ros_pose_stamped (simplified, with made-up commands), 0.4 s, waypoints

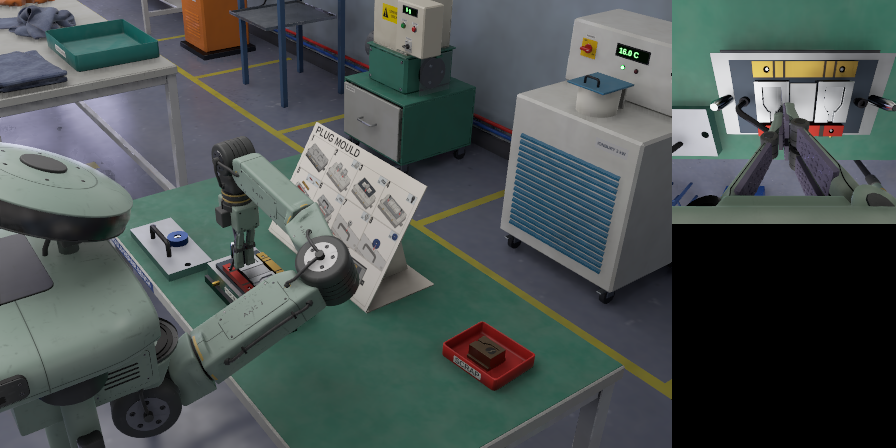R 567 304 99, 2 1 -100, 0 -100 -1, 0. Base. Camera -31 -950 984, 48 72 -50, 83 -56 0
pose: {position: {x: 0.5672, y: 0.3038, z: 0.0986}, orientation: {x: -1.000, y: -0.001, z: -0.009, w: 0.003}}
gripper: {position: 0.0000}
base: {forward: 0.0000, left: 0.0000, turn_left: 0.000}

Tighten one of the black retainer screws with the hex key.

pose: {position: {x: 0.5200, y: 0.3450, z: 0.0992}, orientation: {x: -1.000, y: -0.002, z: -0.003, w: 0.001}}
base: {forward: 0.0001, left: -0.0001, turn_left: -0.001}
